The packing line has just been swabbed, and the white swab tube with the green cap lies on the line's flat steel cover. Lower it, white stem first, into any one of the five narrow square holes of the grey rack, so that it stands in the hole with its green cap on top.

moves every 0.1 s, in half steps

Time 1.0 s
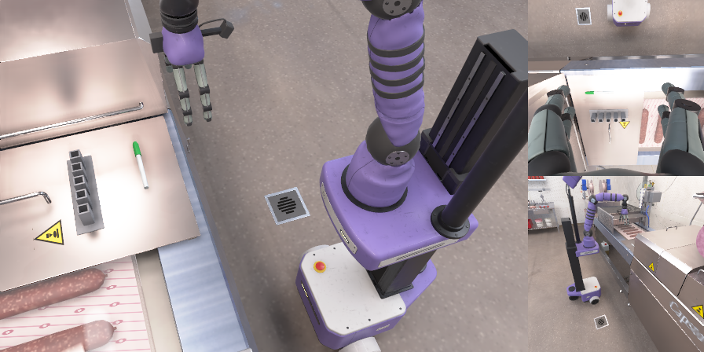C554 R472654416500600500534500406126t518426647i518574647m482574647r482426647e555596416

hold
R492502503500498500500t500506500i500494500m500494500r500506500
R479508508500494500500t500512500i500489500m500489500r500511500
R465514514500486500500t500511500i500489500m500489500r500511500
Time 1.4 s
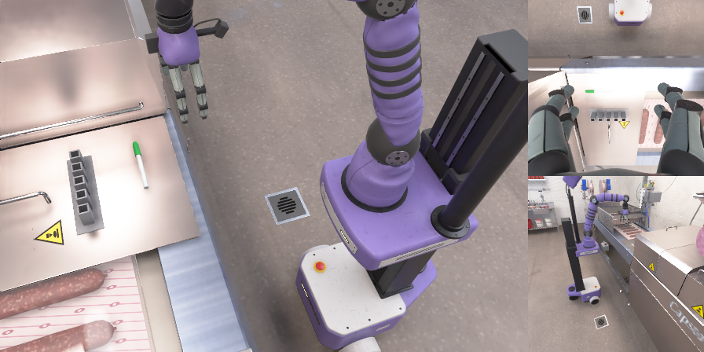C554 R469655417500600500538500407115t518435647i518565647m482565647r482435647e553596416

R454518521500476500500t500509499i500489499m500489499r500511499
R447524522500468500500t500506500i500489500m500489500r500511500
R446526524500464500500t500505500i500489500m500489500r500511500
R449528524500464500500t500505500i500488500m500488500r500512500
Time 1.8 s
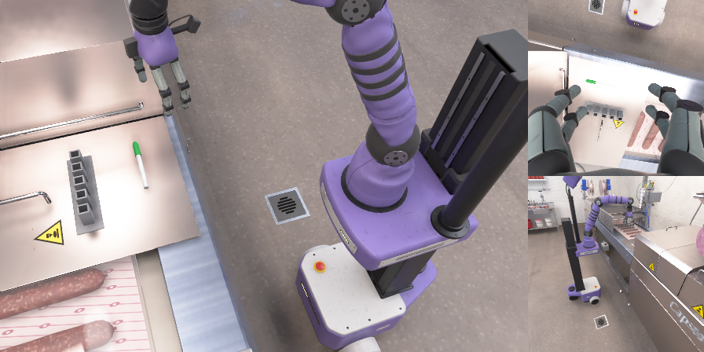C554 R458660422501600500559500420094t518443647i518553647m482553647r482447647e542601418

R451530521499464501500t500507500i500489500m500489500r500511500
R453530519500462503500t500508500i500489500m500489500r500511500
R456530519501462501500t500508500i500488500m500488500r500512500
R458534519500464500500t500509500i500488500m500488500r500512500
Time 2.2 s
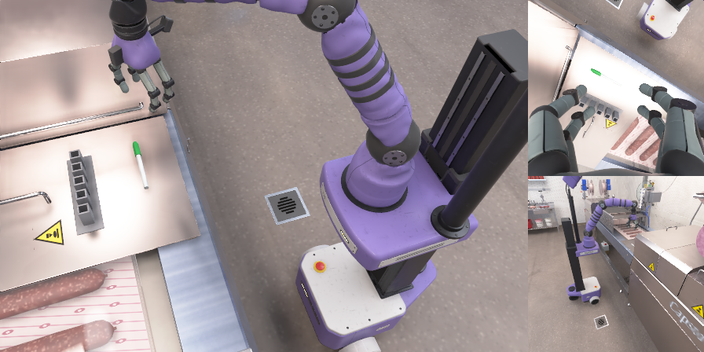C554 R447667426500600500580500440071t518452647i518539647m482539647r482461647e531606421

R460536518500464500500t500509500i500488500m500488500r500512500
R464534516501464501500t500509500i500495500m500495500r500505500
R467536513500464503500t500510500i500495500m500495500r500505500
R469538513499464501500t500512500i500496500m500496500r500504500
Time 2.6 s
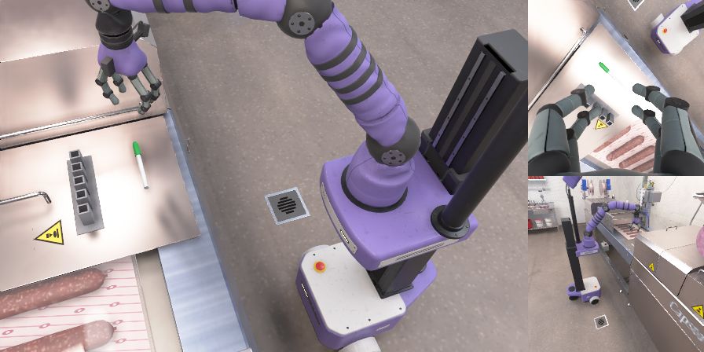C554 R439676430500600500594500465051t518464647i518531647m482531647r482469647e523612424

R471540514500464500500t500503500i500493499m500493499r500507499
R474540511500464500500t500513497i500478494m500478494r500522494e474526525
R479540508500466500500t500504500i500499500m500499500r500501500e480528552
R483540509500468500500t500503500i500504501m500504501r500496501e483534576
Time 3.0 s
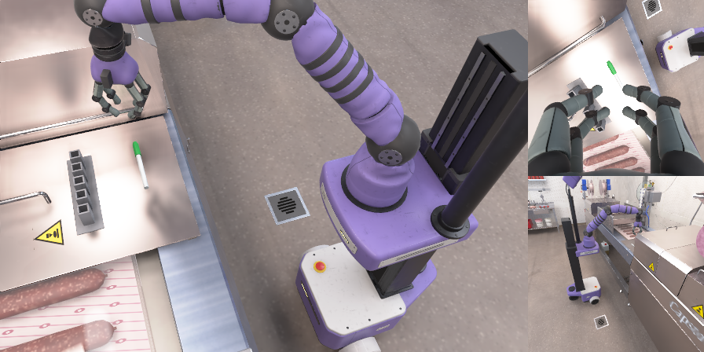C554 R434685432501600500600499492029t518474646i518519645m482519645r482481645e517619431

R485540508500468500500e482546586
R485542505500466500500e477560587
R486542504499466501500e476572586
R489542503499466501500i500501500m500501500r500499500e474586582
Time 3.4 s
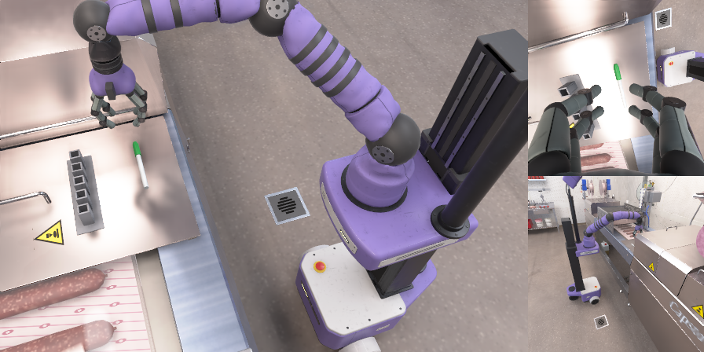C554 R431695434501600500598499517039t518472646i518527647m482527647r482473647e512632450

R492540503499472501500i500501500m500501500r500499500e474592568
R493536499501476501500e474598552
R496534499501480501500e472610542
R496534502e481582526
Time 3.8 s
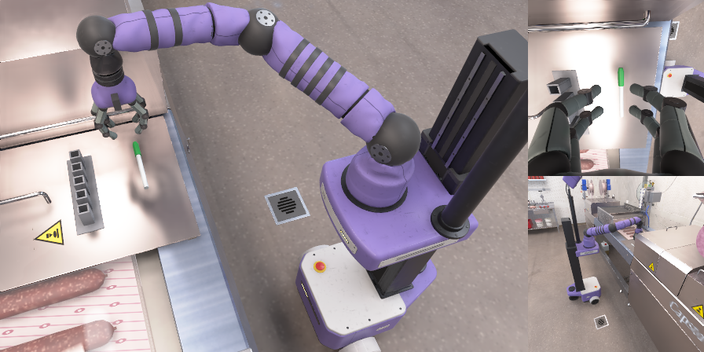C554 R429703434500600500594500534040t518472646i518528647m482528647r482472647e506654463

R497532503500498500500e492542512
R500518497
hold
hold
hold
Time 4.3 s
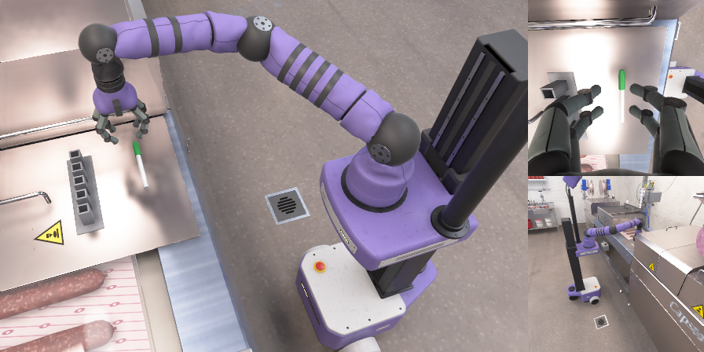C554 R429707434500600500594500534040t518472646i518528647m482528647r482472647e505660464

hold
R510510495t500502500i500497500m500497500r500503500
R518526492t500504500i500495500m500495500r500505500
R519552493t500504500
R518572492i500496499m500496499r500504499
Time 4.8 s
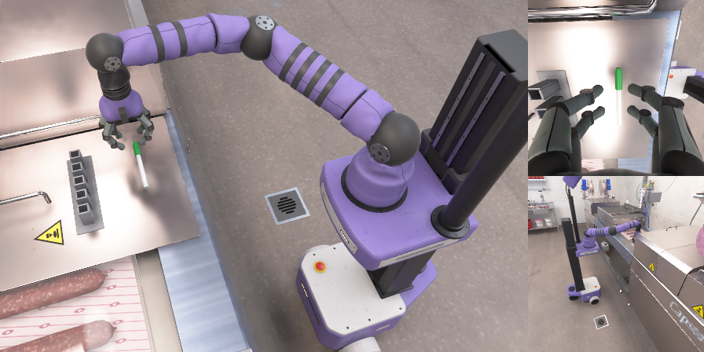C554 R432713433500600500594500534033t518475646i518524647m482524647r482476647e506662468

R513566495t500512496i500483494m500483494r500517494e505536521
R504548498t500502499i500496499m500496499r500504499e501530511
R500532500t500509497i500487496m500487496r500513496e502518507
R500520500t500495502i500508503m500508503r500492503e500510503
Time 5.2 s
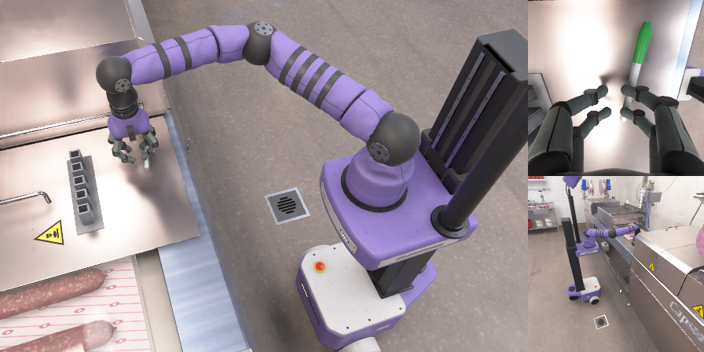C554 R434725432500600500594500534017t518482644i518515644m482514643r482485644e507668471

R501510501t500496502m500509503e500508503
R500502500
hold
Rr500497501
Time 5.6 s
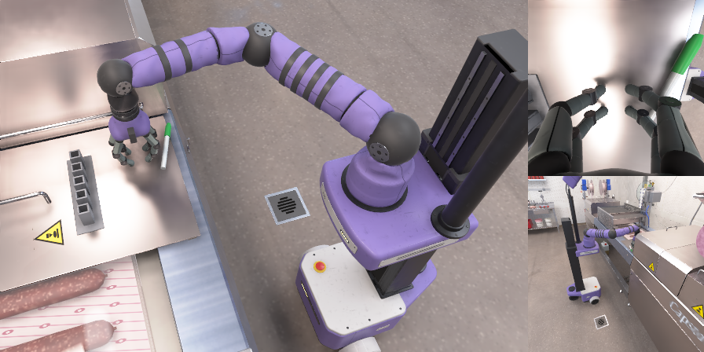C554 R434726432500600500594500534027t518478646i518521646m482521646r482479646e507669471

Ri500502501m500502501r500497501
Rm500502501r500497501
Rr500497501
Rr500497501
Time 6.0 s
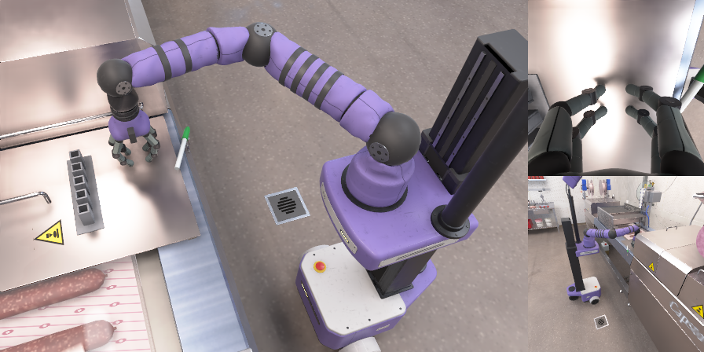C554 R434726432500600500594500534028t518478646i518522647m482522646r482478646e507669471

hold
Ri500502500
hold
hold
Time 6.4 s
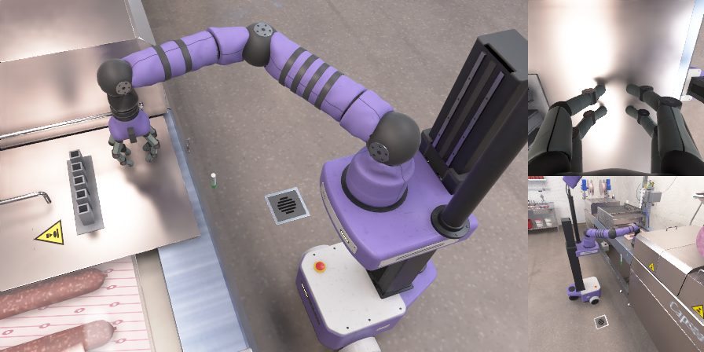C554 R434726432500600500594500534029t518478646i518523647m482522647r482478647e507669471

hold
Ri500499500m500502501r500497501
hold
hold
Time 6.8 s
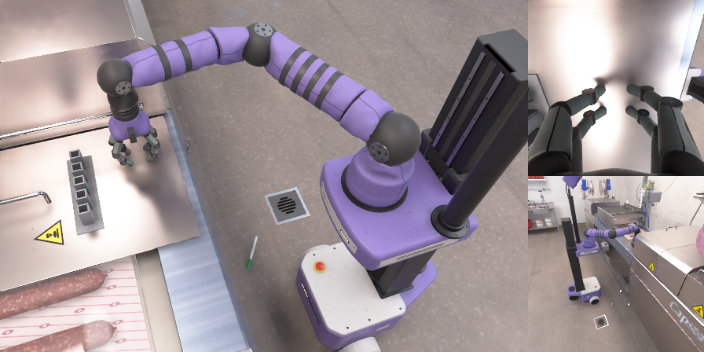C554 R434726432500600500594500534029t518478646i518523647m482522647r482478647e507669471

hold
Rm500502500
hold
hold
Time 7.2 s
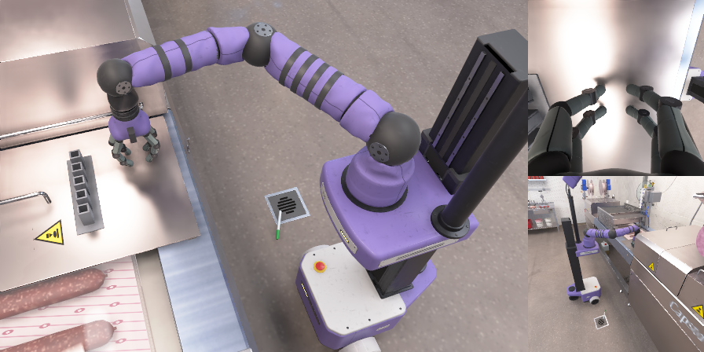C554 R434726432500600500594500534029t518478646i518522647m482523647r482478647e507669471

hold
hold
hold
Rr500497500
